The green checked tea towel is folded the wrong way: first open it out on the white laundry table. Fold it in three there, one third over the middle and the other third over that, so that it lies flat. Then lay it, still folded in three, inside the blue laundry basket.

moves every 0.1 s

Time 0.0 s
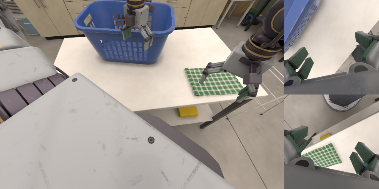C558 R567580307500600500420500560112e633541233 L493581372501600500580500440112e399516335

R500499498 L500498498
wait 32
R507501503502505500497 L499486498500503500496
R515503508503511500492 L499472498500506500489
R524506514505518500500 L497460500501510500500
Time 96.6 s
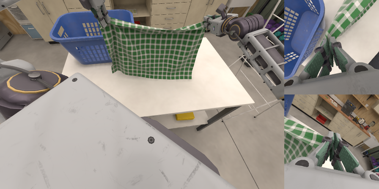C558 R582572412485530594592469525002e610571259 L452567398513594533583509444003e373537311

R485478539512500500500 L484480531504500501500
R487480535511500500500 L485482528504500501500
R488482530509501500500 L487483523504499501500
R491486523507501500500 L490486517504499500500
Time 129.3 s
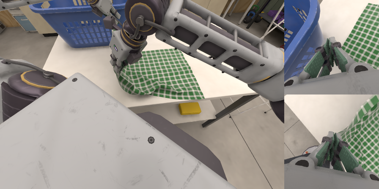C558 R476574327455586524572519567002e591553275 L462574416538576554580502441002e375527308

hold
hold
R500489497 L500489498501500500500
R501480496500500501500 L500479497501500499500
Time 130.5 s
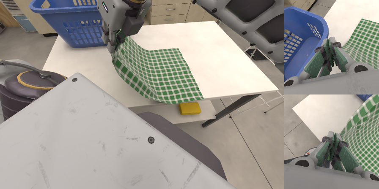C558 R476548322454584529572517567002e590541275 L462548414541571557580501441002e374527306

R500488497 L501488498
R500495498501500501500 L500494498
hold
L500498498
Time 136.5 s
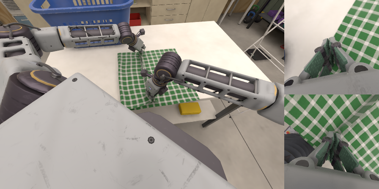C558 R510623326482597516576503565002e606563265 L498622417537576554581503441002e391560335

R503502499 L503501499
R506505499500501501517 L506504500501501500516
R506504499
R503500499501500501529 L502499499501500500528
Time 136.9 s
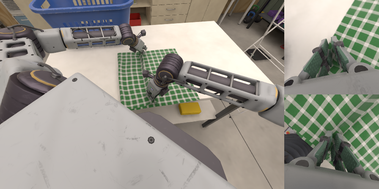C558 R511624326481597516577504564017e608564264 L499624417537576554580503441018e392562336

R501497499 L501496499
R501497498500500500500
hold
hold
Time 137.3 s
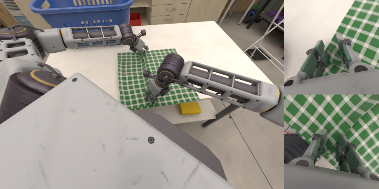C558 R512624326481597516576504564033e608564263 L499623418537575555581503441034e392562336

hold
R504487500 L504487499
R508475500 L509475500499500500500
R517466501502500501500 L518466502498500501500
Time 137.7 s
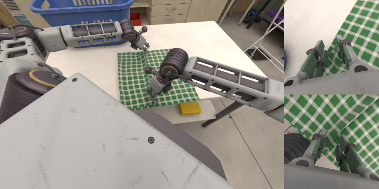C558 R514618327481597517576504564033e609562263 L502617418537576554581503441034e393562336

R526466501505500502503 L526466503495500503503
R534475501507501504500 L533475506493500505500e539522524
R536486500509501506500e530514465 L537487507491500506500
R538494499510501507500e530521459 L538495507490500507503
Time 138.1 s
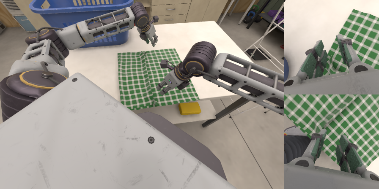C558 R528609328475593527577502564036e620561252 L515609421531584545580502440039e407570345

R540496499511501507500 L539497507489500508500
R541496499512501507504 L540498507489500508500
R541496498512501508500 L540497507489500508500
R541496498511501508500 L539497507490500508500
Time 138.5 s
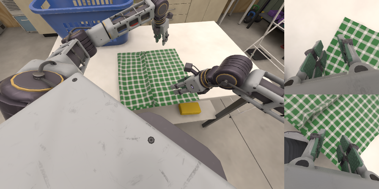C558 R542608328466585541577500563040e632567232 L530609424523592531580500440040e432575354

R537498498510501508500 L536498507491500507505
R534500499509501507500 L533501506492499506500
R532502499508501506500 L531502506492499506500
R530506500507501504500 L529506505494500505500
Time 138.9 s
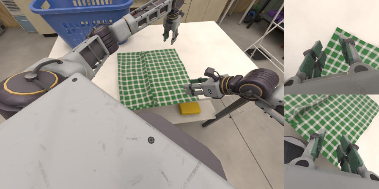C558 R558608328458574553578500562040e637571215 L545610428513598516580499440045e456572357

R529513501505501503500 L528513504496500503500
R524519501503501502500 L523519503
R518519501 L518520502
R511514500 L510514502501500500500
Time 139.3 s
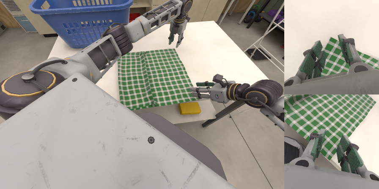C558 R568616329457571556579500561040e637574207 L555618430511599513580499440045e472570355

L503505500
R500500499
hold
L499499499
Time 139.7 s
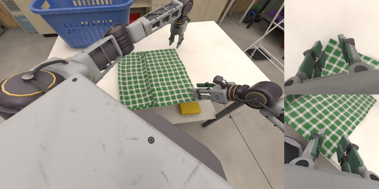C558 R568617329457571556579500561040e637575206 L555619430511599514580500440045e474570355

hold
hold
R499498500
hold
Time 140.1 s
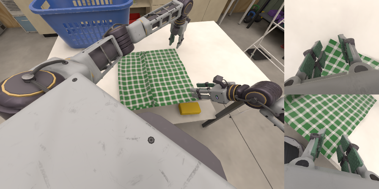C558 R568617329457571556579500561040e637574206 L555619430511599514580500440045e473570355

hold
R499500499 L499499499
R499506499500499500500 L500505499
R500512499 L501511498
R501514500 L501514498
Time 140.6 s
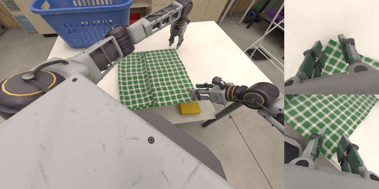C558 R568620329456571555578500562040e637576206 L556622430511599514580500440045e474571354

R501511500500500501500 L500511499
R500507499 L499506499
hold
hold
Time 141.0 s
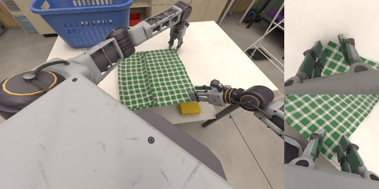C558 R569623330456571555578501562040e636577206 L556625430511599514580500440045e474573354

hold
hold
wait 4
R499500499 L498499498
R499502499 L498502499
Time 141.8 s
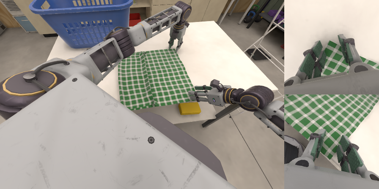C558 R569623330456571555578500562040e637577206 L556625430511598514580500440045e474573354

R499504499e500500503 L499504499
R500504499e500499503 L500504498
R500504499 L499504498
R499499499 L499498498
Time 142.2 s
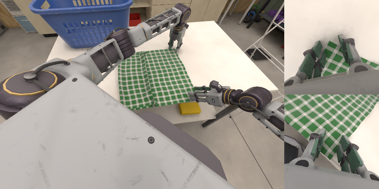C558 R569625330456570556578500562040e637577206 L556628430511599514580500440045e474574354

R499498499 L499496499
hold
R500499499
hold
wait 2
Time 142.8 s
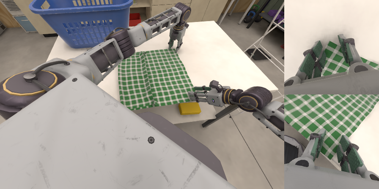C558 R569625330456571555578500562040e637577206 L556627430511598514580500440045e474573354

R500500499 L499500499
R500501499 L499501499
R499502499 L499501498
L500501498
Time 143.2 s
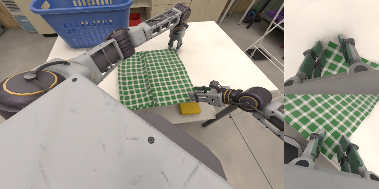C558 R569625330456570556578500562040e637577206 L556628430511598514580500440045e475574354

L500502499
R500502499500500500490 L499502499500500500490
R500502499500500500490 L499503498500500500490
R499502500499500500490 L499503498500500500490
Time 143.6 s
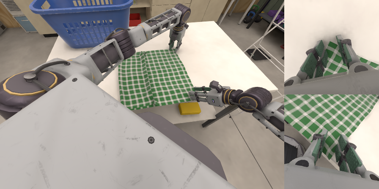C558 R569625330456570556578499562030e637577207 L556628430511598514580500440035e475574354

R498503500499500500490 L498503498500500500490
R498502500499500500490 L498502498500500500490
R498502499499500500490 L498502498501500500490
R499502499499500501490 L499502499501500500490
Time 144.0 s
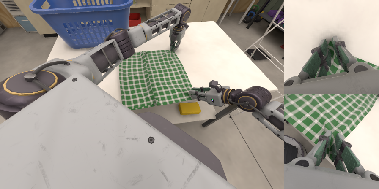C558 R569625330456571556578500562011e637577207 L556628430511598514580500440013e474574354

R499502498500500501493 L499502500500500500492
R500502498500500500494 L499502501500499500493
hold
L498501501501500500495
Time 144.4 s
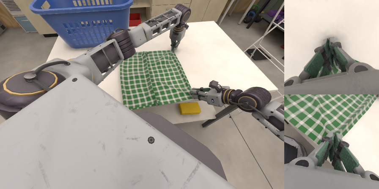C558 R569625330456570556578500562004e637577207 L556628430511599513580499440002e475574354

hold
hold
hold
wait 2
R507497501499500498500 L505494499501500497500
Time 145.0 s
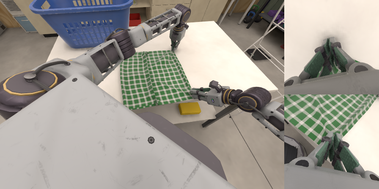C558 R569625330456570556578500562004e637577207 L556628430511599513580499440002e475574354

R515494505499500496500 L513488497502500493500
R526493507500500495500 L523488498503500489500
R532494505500500496500 L530491500503500486500
R537496504500500496500 L534494502502500484500
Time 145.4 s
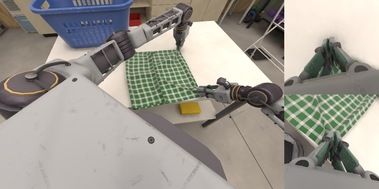C558 R580623333460573556578495562003e637575206 L567624430527595516579488440002e475575353

R537497504501500497500 L535496503502500483500
R537498504501500497500 L535497504503500483500
R537498504500500496500 L535497504503500482500
R537498504500500496500 L535496503503500482500
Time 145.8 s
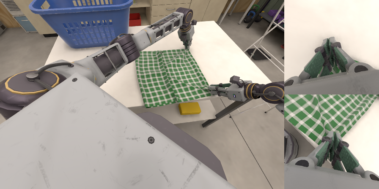C558 R595623335464574556578491562003e638573204 L581624432548585519574472439002e479577351

R533496504501500496500 L531495503503500483500
R515488501501500494500 L513487500503500486500
R493478499501500492500 L492478497502500488500
R475470497501500490500 L474470496501500489500
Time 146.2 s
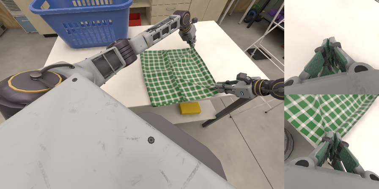C558 R599617336470576558577483562003e638571204 L584618432563574522568461438002e475582350

R467466496502501489500 L466467495501500489500e453514507
R463466495502500488500 L463466495501500490500e452510505
R462469495501500488500 L462468494501501491500e455508502
R460471495501500488500 L461470494501501491500e456507499
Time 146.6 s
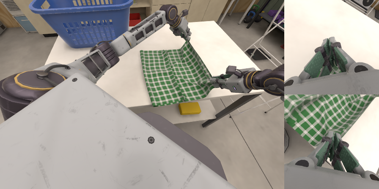C558 R587605334482578559573470561003e639565208 L572606430572565524563454438002e455587352

R459472494502500488500 L458472493501501491500
R456474493502500487500e495484533 L456473493501501491500
R454475493502500486500 L455474493501500491500
R453480493502499486500 L453479492501500491500
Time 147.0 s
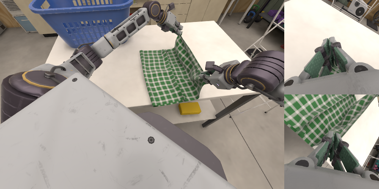C558 R566594331499578562565453560003e638559221 L553595427580554526556447437002e435589349

R453485493502499487500 L453485492500501492500
R452493492501500487500 L453492492500501493500
R453499492502500487500 L454498492501501494500
R454506492502500487500 L455505492501501496500
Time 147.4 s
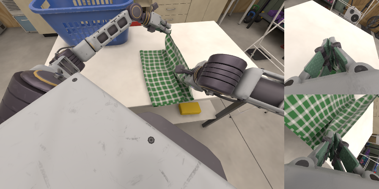C558 R547592328513575564555440559003e629554241 L533593425585545526550442436002e415589342

R457510492502500487500 L457509492500501497500
R459514493502500489500 L459513492500500498500
R461516493501500490500 L462515493
R465519493501500491500e464497535 L466518493
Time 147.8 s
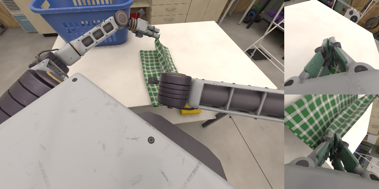C558 R530599325525571566544431557003e614554259 L517599422586543526549441435002e401587334

R468520494501500492500e463487531 L470520494e482497486
R472522495501500494500e464486527 L473521494499501502500
R474522495501500495500e464484524 L476521495499501503500
R478524495500500496500e469491519 L479522495499500504500
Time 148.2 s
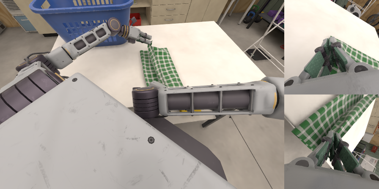C558 R519609324532567567538426556003e599548271 L506609420585546525550442436002e394586328

R480522495500499497500e472502515 L481521496500500504500
R484520496500499498500 L484519496500500505500
R486519496 L487519496499500506500
R489517497500500500500 L490516497499500507500
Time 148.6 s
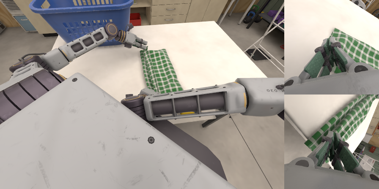C558 R513618323534566567535425556003e589550276 L500617419582552525554445436002e391585325

R490516497 L491515497499500507500
R494510497 L494509498
L497503498500500502500
hold
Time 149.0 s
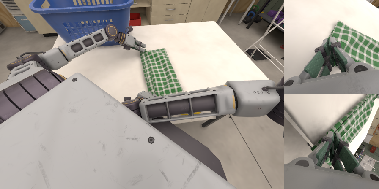C558 R511622322534566567536425556003e586553277 L498621419579556524557448437002e390583326

hold
hold
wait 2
L501497498
hold
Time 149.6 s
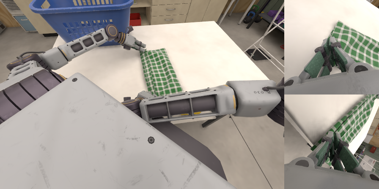C558 R511622322534566567536425556003e586553277 L498621419579557524557448437002e390583326

hold
R500499498
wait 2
R495497499501500499500 L496497497500500497500
R490496499501500497500 L491496496501500494500
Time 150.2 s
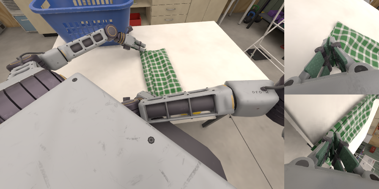C558 R509622322534565568535425556003e585553277 L497621419580555524556446437002e389583325

R487496499501500496500 L486495495501501492500
R489496499501500497500 L485494495501501492500
R494497499 L491495496500500494500
hold
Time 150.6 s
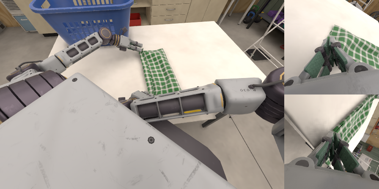C558 R506621322537564568532423555003e580553280 L493619417585546525550442436002e388589319

hold
hold
hold
R507491500 L506490500e502495507
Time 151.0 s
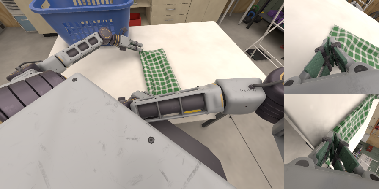C558 R506621322536564568532423555003e580553279 L493619417585547525550442436002e388589319

R514482501 L515481501501500499500e505493512
R520477502 L521475502e507492514
R521477502500499500500 L522475502501500498500e509494514
R522477502e518473491 L522475502
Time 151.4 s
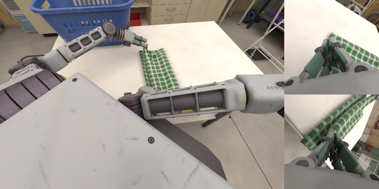C558 R512614323536564568532423555003e588548277 L500612419586545525549442435002e390586324

R522478502e517469490 L523477502501500498500
R523479502e520476488 L524478502
R525481502e523486486 L525480502500500498500
R527483503 L526481502
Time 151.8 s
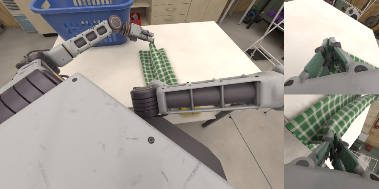C558 R524605325536564568532423555003e596538272 L512602421587543525548441435002e394584330

R526486503 L526485501
R515496501501500498500 L515494500501500499500
R501506498501500496500 L501505499
R488514496501500494500 L489513498
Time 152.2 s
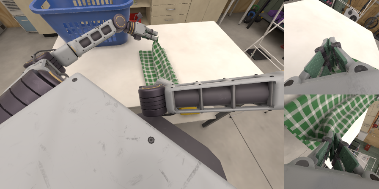C558 R527605326538562569529422555003e600536269 L516602421587542525547441435002e398586332

R483516497501500495500 L484515497
R483517497501500495500 L483516496
R486517496501500496500 L485516496
R488516496501500496500 L488515496500500501500
